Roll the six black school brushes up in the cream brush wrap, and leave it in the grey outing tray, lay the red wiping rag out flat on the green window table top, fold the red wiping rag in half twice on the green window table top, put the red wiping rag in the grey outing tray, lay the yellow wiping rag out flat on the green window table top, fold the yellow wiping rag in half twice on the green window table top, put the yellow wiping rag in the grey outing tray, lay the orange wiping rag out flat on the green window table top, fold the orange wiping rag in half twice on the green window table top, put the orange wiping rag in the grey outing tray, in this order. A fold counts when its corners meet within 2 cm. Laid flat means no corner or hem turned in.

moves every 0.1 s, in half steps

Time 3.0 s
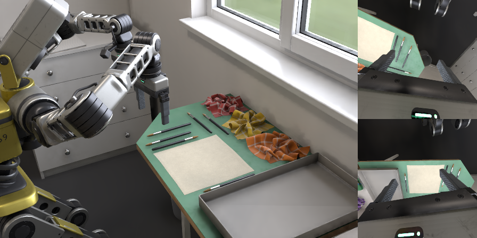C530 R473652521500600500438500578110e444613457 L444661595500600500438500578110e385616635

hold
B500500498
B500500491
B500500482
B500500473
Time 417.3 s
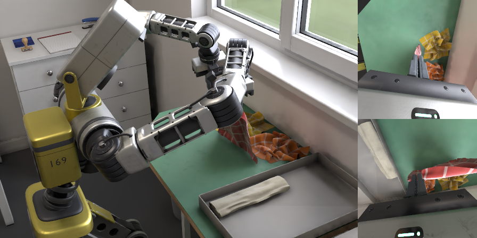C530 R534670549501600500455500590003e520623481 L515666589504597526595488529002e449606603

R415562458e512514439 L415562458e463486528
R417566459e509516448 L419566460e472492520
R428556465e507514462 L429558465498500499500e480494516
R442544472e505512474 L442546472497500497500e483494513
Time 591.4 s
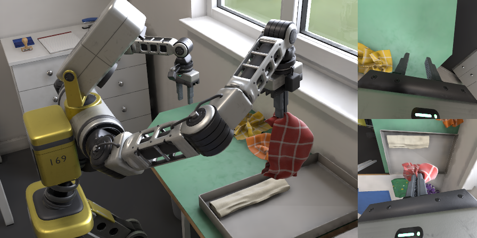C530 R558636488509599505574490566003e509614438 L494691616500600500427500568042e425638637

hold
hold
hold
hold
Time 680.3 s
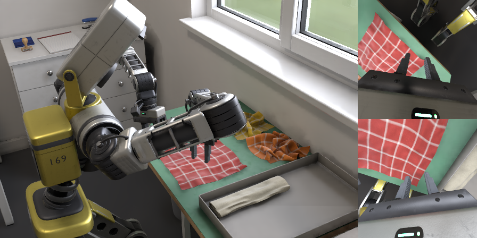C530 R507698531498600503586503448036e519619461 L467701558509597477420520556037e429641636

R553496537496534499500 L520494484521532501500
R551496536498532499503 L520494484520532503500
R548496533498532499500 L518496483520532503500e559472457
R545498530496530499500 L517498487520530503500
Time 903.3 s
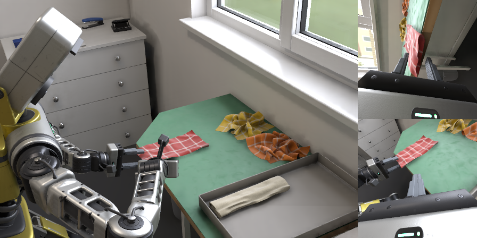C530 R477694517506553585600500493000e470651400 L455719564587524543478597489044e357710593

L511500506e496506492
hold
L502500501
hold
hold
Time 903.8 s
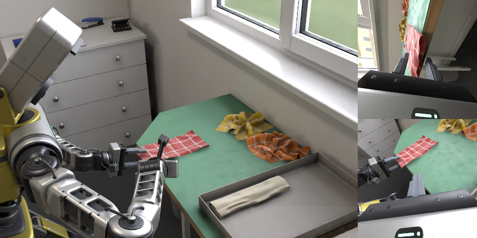C530 R477694517506553585600500493000e470651400 L456719565587524543478597489044e357711592

L502496501500500500490
L502494501500500500480e492506491
L502492501e490508486
L500494500500500500490e490508486
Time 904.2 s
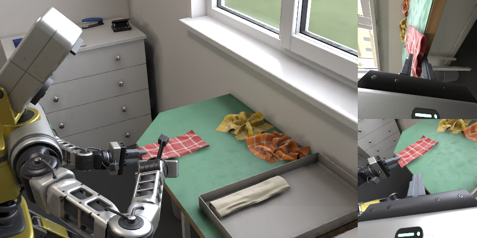C530 R477694517506553585600500493000e470651400 L457718565587524543478597489014e356711591

L501494503e491506489
L500496500e491506489
L500496500
hold
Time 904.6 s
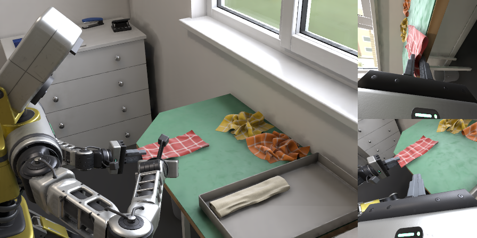C530 R477694517506553585600500493000e470651400 L457717565587524543478597489014e354713589

hold
L500500500500500500493
L500500500500500500493
L500500500500500500495
hold
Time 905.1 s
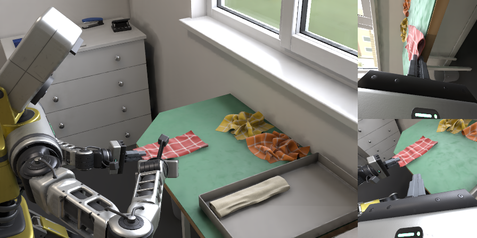C530 R477694517506553585600500493000e470651400 L457717565587524543478597489004e354712589

hold
hold
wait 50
L502496501497500508500e501508490
L504490501494500517500e506512481
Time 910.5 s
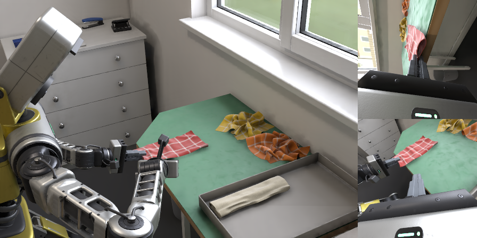C530 R477694517506553585600500493000e470651400 L457717566586528542475596488004e354713588

L504486499493500521500
L504484499490500522500
L506482500489500526500
L508480501490502530500
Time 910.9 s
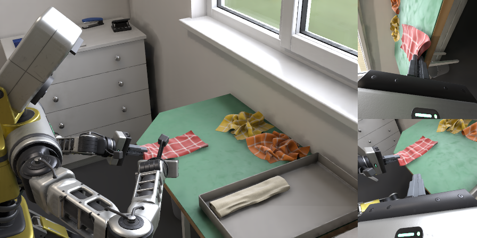C530 R477694517506553585600500493000e470651400 L458713566580546539458589482004e360715586

L509476499489504532500
L509472499489504532500
L510466497491504533500e589490492
L511464498491504533500e593482494
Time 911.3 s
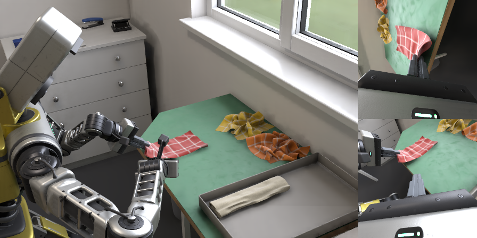C530 R477694517506553585600500493000e470651400 L460707565567566533438575477004e376714584

L511466498490504528500e585476499
L511468493492506523500e578444539
L510466495492504523500e575396589
L508462501493502527500e571370594
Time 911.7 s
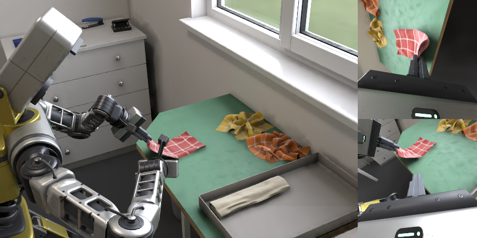C530 R477694517506553585600500493000e470651400 L462699564555579527425561476004e394702593

L506456502490504530500e559374569
L505448498490506530500e551386543
L506444496488506530500e543396527
L506444494488506528500e537406517
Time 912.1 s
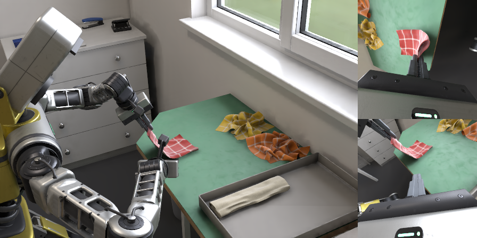C530 R477694517506553585600500493000e470651400 L464688564537591519413541475004e405677604

L505442491489508526500e532412507
L503442491492510525500e527416501
L503442492492510525500e522420499
L503442492490510522500e516424497
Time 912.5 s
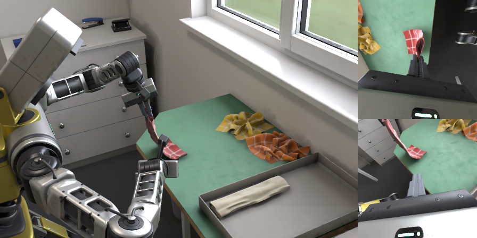C530 R478694517506553585600500493000e470651400 L465676562521597511405523479004e411659604

Re500500500 L503440491490510522500e513426492
L501444490493512521500e513428487
L499448491494514519500e508438488
L497452490493516514500e504442489
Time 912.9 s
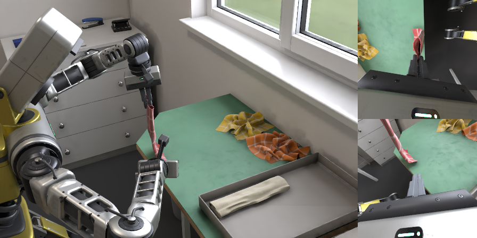C530 R478694517506553585600500493000e470652400 L465664560507600504401508487004e414644602

L497454490494518513500e502444488
L497462490496520511500e499456489
L495470490497524508500e499462489
L493478489499528504500e496468494
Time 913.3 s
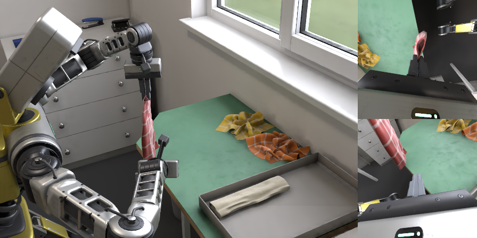C530 R478694517506553585600500493000e470652400 L464657558501600500400501503004e414634600

L493484489499530502500e492472497
L492490491500532500500e490472499
L492494491500534500500e487474500
L491496490500534500500e489476501
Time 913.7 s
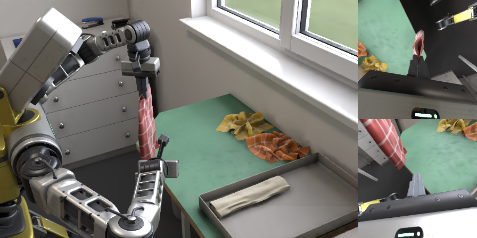C530 R477694517506553585600500493000e470652400 L462655556500600500404500527004e412628599

L491498490500534500500e489478501
L491500490500534500500e489480501
L491500490500536500500e487480500
L490500492500536500500e487478500
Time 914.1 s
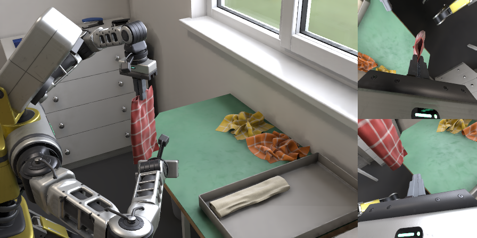C530 R477694517506553585600500493000e470651400 L460654554501600500414500551004e409623600

L490500492500536500500e490480499
L491500490500536500500e490480499
L492500491500536500500e491482497
L492500493500536500500e494490498
